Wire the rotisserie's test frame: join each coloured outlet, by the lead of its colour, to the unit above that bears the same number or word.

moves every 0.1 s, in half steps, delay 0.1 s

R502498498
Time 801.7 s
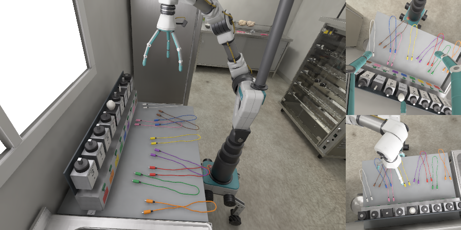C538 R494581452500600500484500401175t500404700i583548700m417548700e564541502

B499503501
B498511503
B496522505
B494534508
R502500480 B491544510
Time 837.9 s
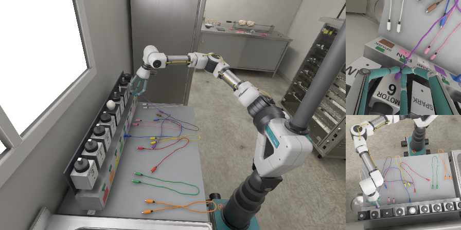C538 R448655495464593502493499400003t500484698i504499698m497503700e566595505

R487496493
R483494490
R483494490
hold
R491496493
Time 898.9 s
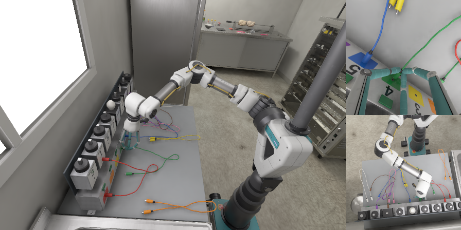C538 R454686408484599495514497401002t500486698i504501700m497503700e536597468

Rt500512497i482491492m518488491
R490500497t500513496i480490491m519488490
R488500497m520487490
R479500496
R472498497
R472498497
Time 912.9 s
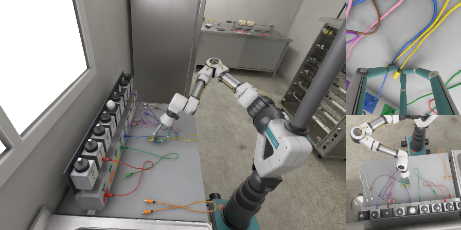C538 R489695432464593490524499403010t500477699i504503699m494503700e570605509

Rt500505500m507497499
Rt500499500i496498500m503499499
Rt500501500i499499500m505498498
Rt500506498i493496497m511495495
Rt500511497i489493495m516492493
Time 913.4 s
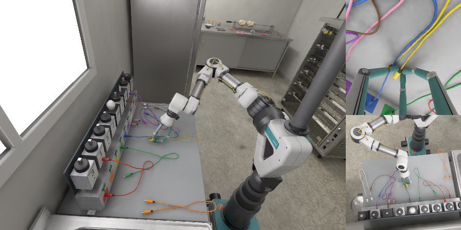C538 R489695433464593490524499403007t500481700i503502700m493502701e570605510

Rt500512496i486492493m519490491
hold
Rm518490492
hold
hold
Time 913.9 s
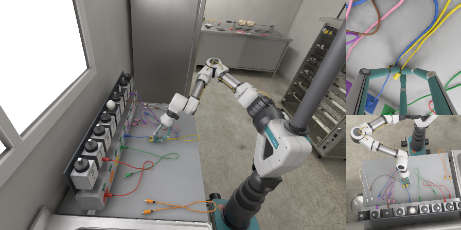C538 R489695433464593490524499403003t500484698i502499699m495503701e570605510

R506488497
R510470497
R512450497t500508498i489495495m516491493
R514442498t500506498i491496496m514492494
R510452497
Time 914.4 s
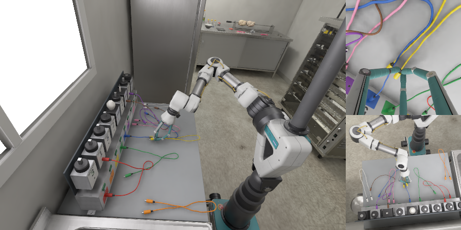C538 R490690433464593490524499403003t500484698i502499699m495503701e571604510

R506472497
hold
hold
R504496496
R512492483
R522488461500502500500
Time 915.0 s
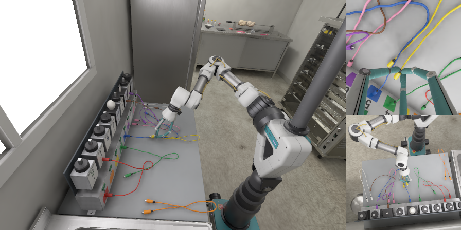C538 R491685433464593490524499403004t500484698i502499699m495503701e573602511

R530480430500504502500e469480475
R535476403500506502500e449468457
R533474380500508502500e429460438
R525476368500508500500e417460423
R517478365500508500500e413460409
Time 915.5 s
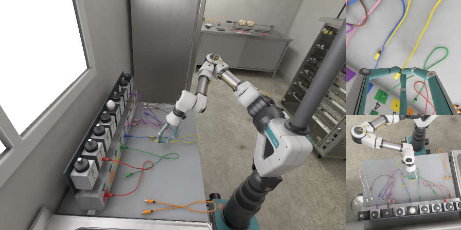C538 R497681417463592491521499402004t500484698i502499699m495503701e564596503

R513476364500506500500
R513476364498506500500
R513476364498508500500
R511476364498508500500e436472382
R505472365500508502500e444470376
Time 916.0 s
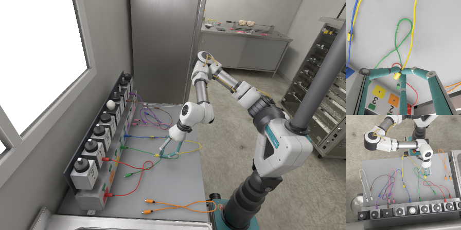C538 R500677388462592493515499401004t500483698i502499699m495503701e545588480

R493464368500506502500e456468376
R478458376500506502500
R463450383498508502500
R448448393498508502500
R427448410498508502500
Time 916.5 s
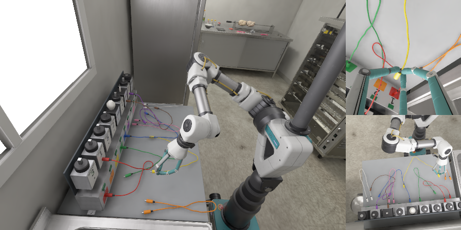C538 R497669360461592496509499400004t500483698i502499699m495503701e535581452

R409452428498506502500e489496419
R393458446498506502500
R382460457498508502500
R381464465
R386470471500506502500
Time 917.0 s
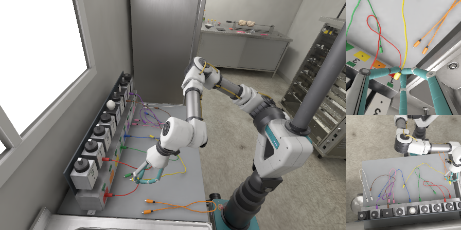C538 R477660344461592497504498400004t500483698i503499699m495503701e533581433

R411480480t500508498i489496495m515492493
R438488489t500509498i487495495m516491493e495512456
R467492496t500508498i489496495m515492493e497506476
Rt500506498i490497496m513492494
hold
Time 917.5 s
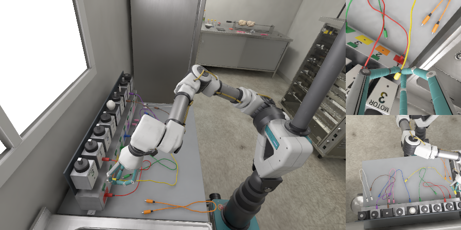C538 R458656340461592499501499400003t500484699i502499699m495503700e531585422

hold
hold
hold
R482498498500510500500t500508498i489496495m514491493
R462498498500518498500i488495495m515491493
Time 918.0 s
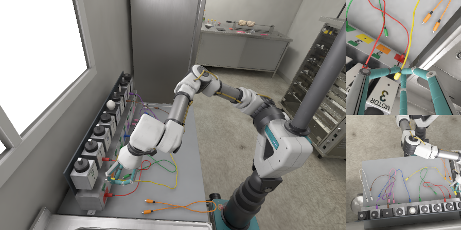C538 R457655341460592498501499400004t500484698i503499699m495503701e531585422

R453498497500518498500
R459498497
R472498499
R480498500
R484498500
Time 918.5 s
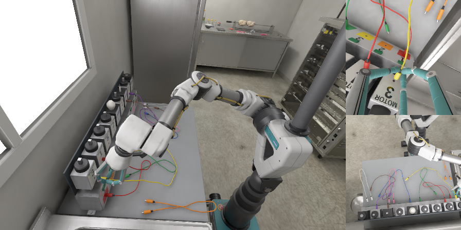C538 R449656341462592502492498400004t500484699i502499699m495503700e531588415

R486496498
R486496498
R484496500t500509498i487495495m516490493
R476498501t500511497i485494494m518490492
R472498501t500512496i483493492m519489490
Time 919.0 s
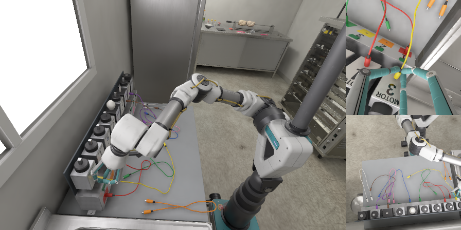C538 R446655341462592502492498400004t500483699i503498699m496502700e531590412

Rt500513496i481493492m519488490
R486498500
R498500500i482494492
R508500499t500513497i483495493m514489493e499492510
R510502499t500513496i482494492m515488492e501488510
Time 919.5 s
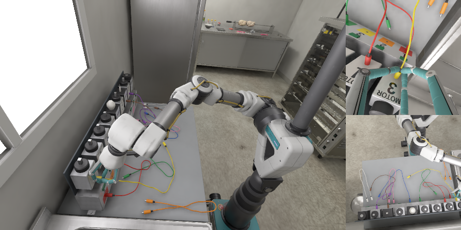C538 R445655341462592502491498400004t500483698i503497698m501504699e531591410

Re500492502
Rt500513496
Rt500509498i488497496m510489495
Rt500505499i493500498m505491497
Rt500507499i491499497m507490496
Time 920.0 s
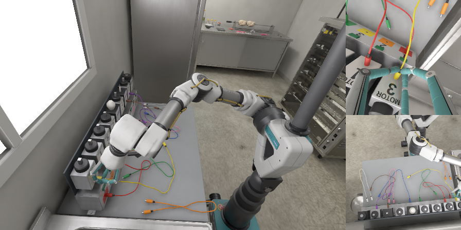C538 R445655341461592502492499400004t500483699i501497698m500505700e531589412

R500498500t500508498i490498496m509489495
R496496498t500510497i488497495m511488494
R490496499t500509497i490498496m509489494
R486496500t500507498i491499497m507490496
R486496500t500508498i489498496m509489495
Rt500510497i488497495m510489494
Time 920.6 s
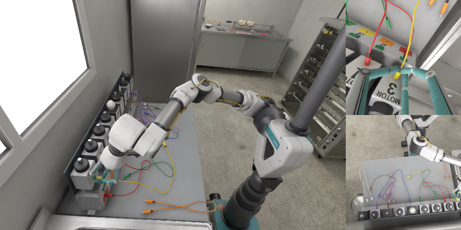C538 R445655341462592502492499400005t500482699i502497699m501505700e531590411

R492500501t500507498i491499497m507491496
R498500500
hold
R498500500t500509498i489498496m508490495
Ri488497495m510489494
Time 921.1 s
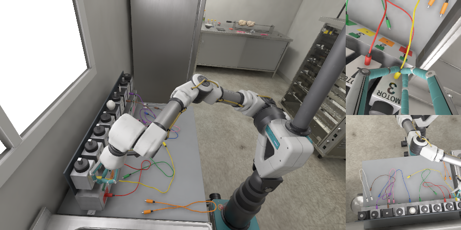C538 R445655341462592502491498400005t500482699i502497699m501505700e531590411

Rt500511497i487496494m511488493
Rt500512497i485496494m512487493
Rt500513496i485495493m513486492
R502500500
R506500499
R508500499t500511497i486496494m512487493
hold
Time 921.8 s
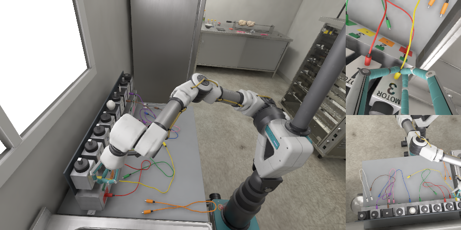C538 R445655341461592502492498400004t500483699i502497698m501505699e531589412

Rt500508498i490498497m508490495
Rt500509498i489498496m509489495
Rt500510497i488497495m511488493
Rt500496500i506503502m495497500
R504498498t500498499
Rt500498499i507504503m495497500
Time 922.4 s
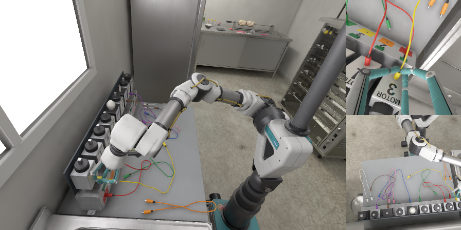C538 R445655341461592502492498400005t500482699i501497698m500506700e531589412

Rt500497499i505503501m496500499
Rt500495500i501501500
Rt500494501i500502499m496502500
Ri500503499
Rt500498501i501503499
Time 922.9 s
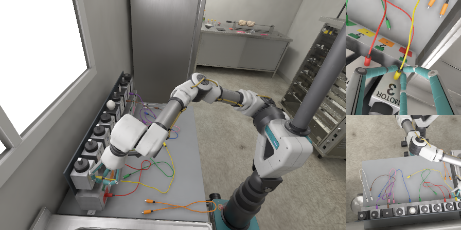C538 R445655341461592502492498400015t500475698i508501700m492505699e531589412

Ri501502500
Ri501502500
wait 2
R508488497
R516476496
R534462498500496500500
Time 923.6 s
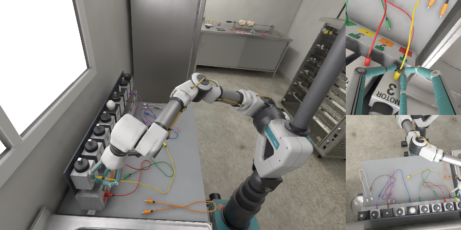C538 R446655341461592502492498400019t500473699i509505700m491505699e531589412

R553456504502490500500
R569468520502480500500
R577486542500470498500e504472604
R570506567500464498500e507484632
R558516588500460498500e508500640
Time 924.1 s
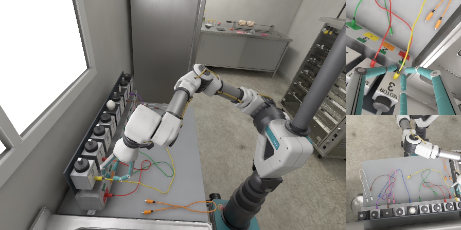C538 R456649343461592498502499400019t500473699i509505700m491505699e532582424

R546520602502458498500e514510641
R538522606502458498500e520520641
R536522609500458498500e525526634
R536522607500458498500e533532631
R540522602500458498500e538536623
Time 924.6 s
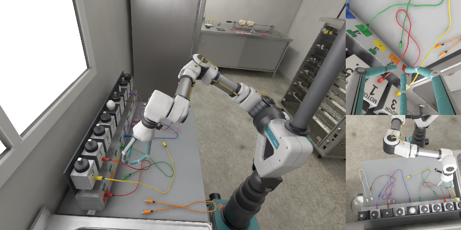C538 R466653365464592487533499406019t500473699i509505700m491505699e536584456

R541522592502462498500e540534608
R538520570502468498500e535526583
R533514547502478498500
R521508522
R511504507502494500500
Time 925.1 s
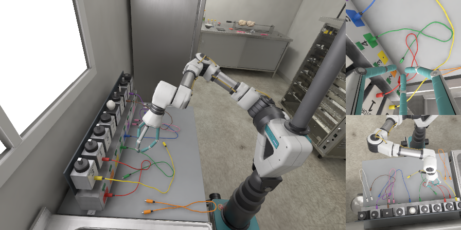C538 R474658383469592477557499418019t500473699i509505700m491505699e544589478

R504500500500498500500
hold
hold
R513510513
R523526524
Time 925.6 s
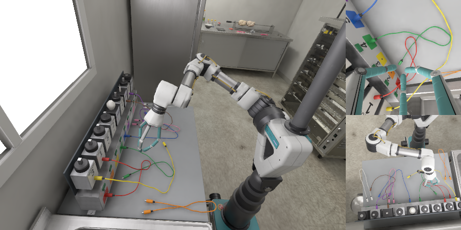C538 R476659384470593477559499419019t500473699i509505700m491505699e544590480

R514548515
R493566493
R474578469
R465580458e461540460
R463580456e463538458
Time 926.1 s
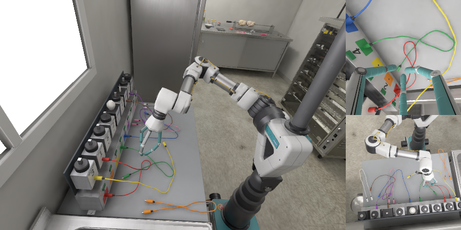C538 R476670385470593477559498419019t500473699i509505700m491505699e543596481

R463580456500500500500e462538452
R465572460
R470564463
R474556469
R477548472
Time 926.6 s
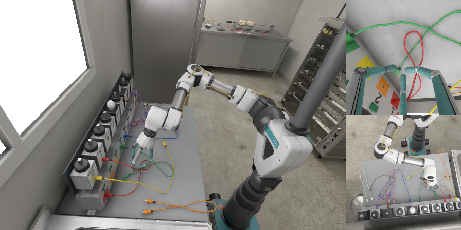C538 R468687376471593477559498419019t500473699i509505700m491505699e535604471

R481538478
R488528483
R495514491
R500506496
Ri504501502
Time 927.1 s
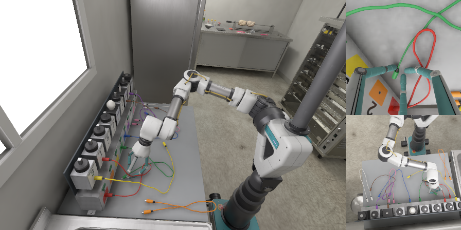C538 R464695372471593477559498419018t500473699i507505698m491505699e532609466

hold
Ri506501502
Ri508502502
hold
Ri508501502
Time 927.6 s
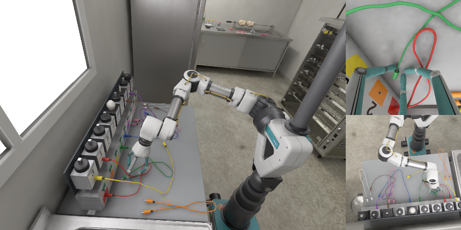C538 R463695372470593477559498419017t500473699i507505698m491505699e532609465

Rt500501500i502501502m501499500
R502502500t500504500i499499502m504498500
R498502500
R496502500t500504500i499498501m504498500
R496502498t500504500i498498501m505497500
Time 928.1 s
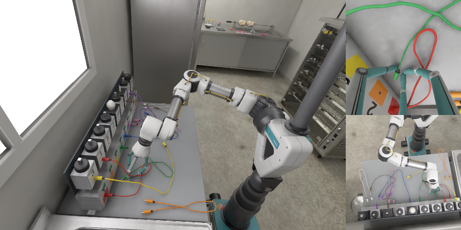C538 R463695372470593477559498419012t500477699i505504699m493504700e532609465

Rt500504501i498498501
R500502498t500504500i497498501m506497499
Rt500499500i496498500m507497499
Rt500499500i496497500
Rt500503499i497498499m507497497
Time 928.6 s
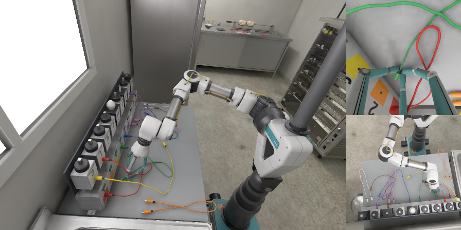C538 R462695372470593477559499419007t500481700i503502700m494502701e532609465

R502502500t500509498i492496496m513495494
R504492500t500513496i487493493m518492491
R508476501i486493494
R515452508500502500500t500507498i488494495m516493493
R523436524500506500500t500505499i490495496m513495495e519462530
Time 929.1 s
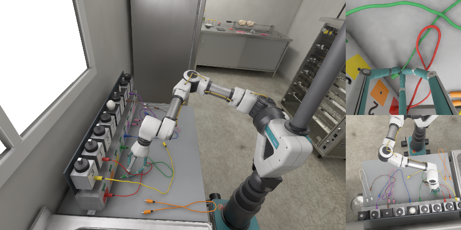C538 R463694372471593477559498419002t500485698i503500699m495500700e532609465

R532434551500512500500e532462553
R539442578500518500500e544464571
R543454600500522500500
R545462610500524500500
R539468614500524500500
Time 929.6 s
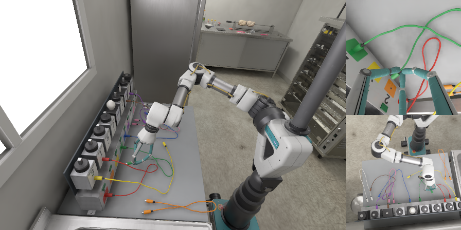C538 R469681385468592479551498414003t500485698i503500699m495500700e539601477

R531472617502526500500e568492583
R520476621502526500500e567496575
R510480622502526500500e564502567
R504482622500526500500e566508565
R500482623500526502500e567510561
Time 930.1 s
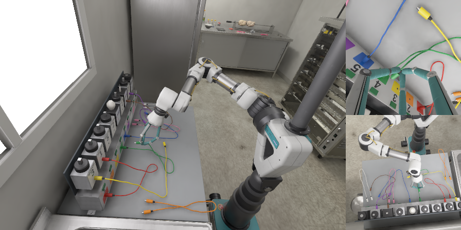C538 R474676412464592486533499406003t500485698i503500699m495500700e554600496

R493470618500524502500e562502549
R486458608502524502500
R475440595502526500500
R465424582502526500500
R456418569500524500500
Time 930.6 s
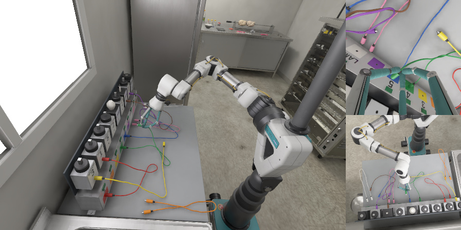C538 R471669438461592493515498401003t500485698i503500699m495500700e566600506

R450424558500520502500
R454446539500514502500
R460466521502508502500
R475484507
hold
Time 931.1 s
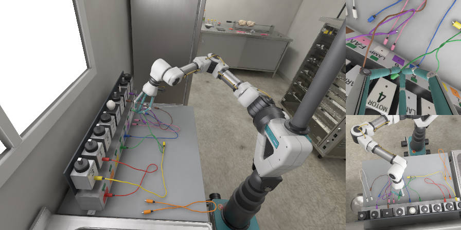C538 R461655450460592498501498400003t500485698i503500699m495500700e565596504

hold
hold
hold
hold
R494498501500490498500
R484498502499482494500e491494491
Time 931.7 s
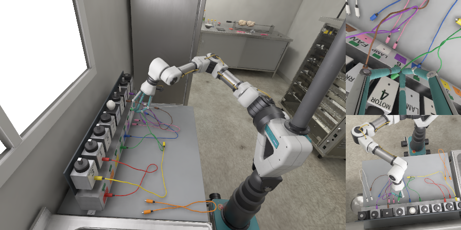C538 R459655451460592499501499400003t500485698i503500699m495500700e564596503

R478498502499474492500e482498486
R476496503499474492500e478498482
R474496501499480494500
R472496499
R476496499
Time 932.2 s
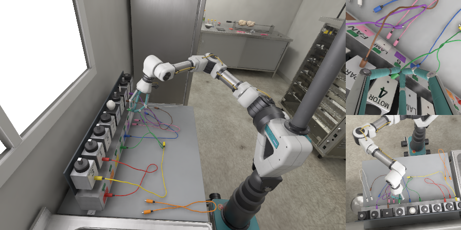C538 R455655451466594492516498401003t500485698i503500699m495500700e561595500

R480496498
R484498498
R486498498
R486498498
R486496498
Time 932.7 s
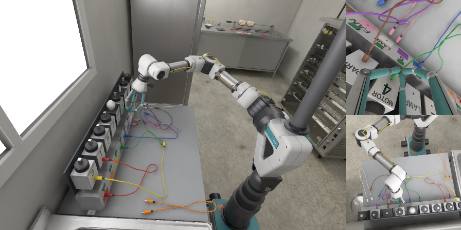C538 R450655451467594492518498402003t500485698i503501699m495500700e557595497

Rt500506498i487494495m514494494
Rt500507498i485493494m515493493
Rt500508497i483492493m516492492
hold
R496496498
Rt500509498i482491492m517491492
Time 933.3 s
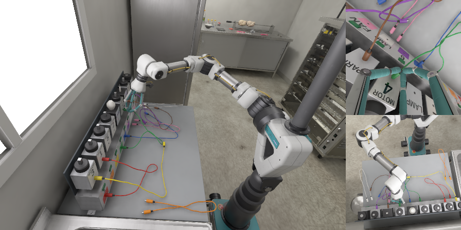C538 R448655451467594492518498402002t500486698i505501700m497501700e556595496

R496496500t500510497i480490491m519490491
R494494501
R486494500
R478494498
R479496496
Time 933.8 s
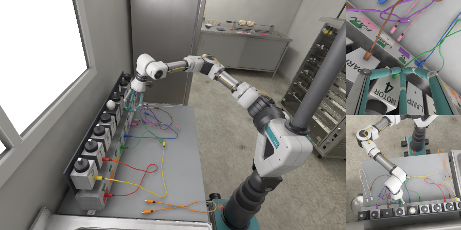C538 R447655451467594492518498402001t500486698i505501700m498500700e555595495

R487496495
R500498496
R512498497t500510497
R514498498
hold
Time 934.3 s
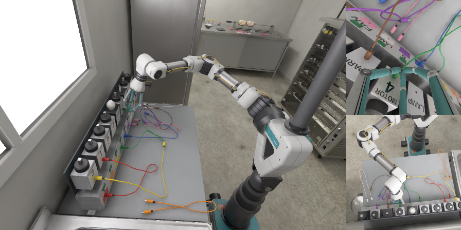C538 R447655452466594492518498402001t500486698i505500700m498500700e555595495

Rt500505499i487495495m512496495
Rt500504499i489496495m511496495
Rt500504499
Rt500495499i502504499m498504499
Rt500496499m498504499
R504498498t500496499i504504500m498504499
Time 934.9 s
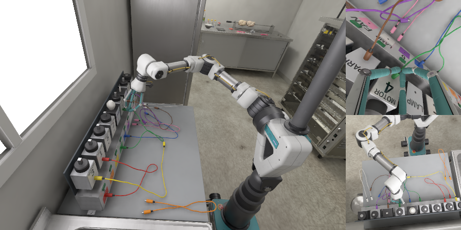C538 R448655452466594492518498402004t500485698i505501699m495500700e556596496

Rt500492501i503503501m496503500
Rt500493502
Rt500495502
hold
hold
hold
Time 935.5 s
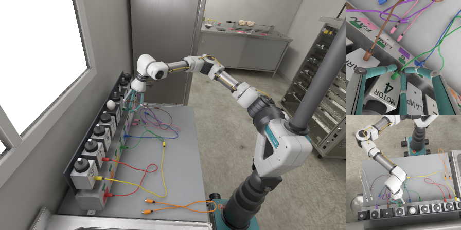C538 R448655452466594492518498402019t500474699i509506700m491506699e556596496

hold
hold
hold
R504496498
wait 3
R510484497e502492500
R518470496e506484501
R530454499500506498500
R536450502500514496500
R536464512499526494500
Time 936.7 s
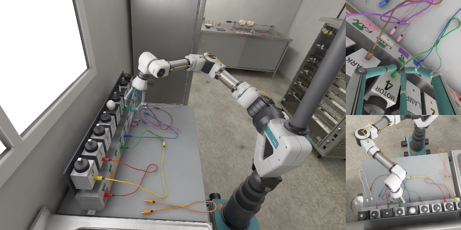C538 R451651452466594492517498401019t500474699i509506700m491506699e558593497

R530484519499534492500
R527500525497540490500
R523506528497544488500
R523508530497546488500
R523508530497546488500e502496500
